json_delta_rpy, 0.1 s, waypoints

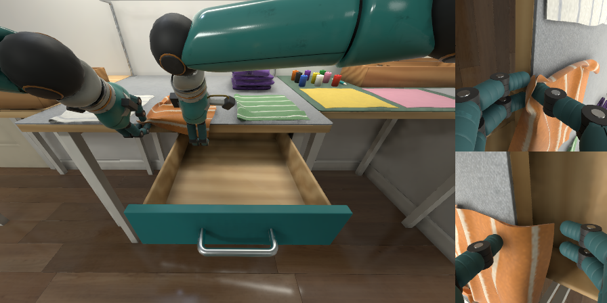R 592 69 774, 58 0 -82, -82 1 -58, 57, tips 0 -37 146, 12 37 147, -12 37 147. L 591 227 790, 75 1 -66, 66 0 75, 0, tips 0 8 143, 12 -9 144, -12 -8 145. Base. Head 0 35. Camera 190 0 976, 82 0 -57, 0 -100 0

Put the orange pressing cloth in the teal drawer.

{"right": {"position": {"x": 15.8, "y": -0.2, "z": -1.8}, "rotation": {"roll": -0.1, "pitch": 0.0, "yaw": -0.1}, "grip": 0.46, "thumb": {"thumb_x": 0.0, "thumb_y": -0.5, "thumb_z": -0.2}, "index": {"index_x": 0.0, "index_y": -0.4, "index_z": -0.2}, "middle": {"middle_x": 0.0, "middle_y": 0.1, "middle_z": -0.1}}, "left": {"position": {"x": 0.3, "y": 0.1, "z": -0.2}, "rotation": {"roll": 0.0, "pitch": 1.0, "yaw": 0.0}, "thumb": {"thumb_x": 0.0, "thumb_y": -10.2, "thumb_z": -4.8}, "index": {"index_x": 0.0, "index_y": 7.2, "index_z": -3.1}, "middle": {"middle_x": 0.0, "middle_y": 7.9, "middle_z": -3.3}}, "base": {"forward": 0.3, "left": 0.2, "turn_left": 0.0}, "head": {"pan": 0.0, "tilt": -0.6}}
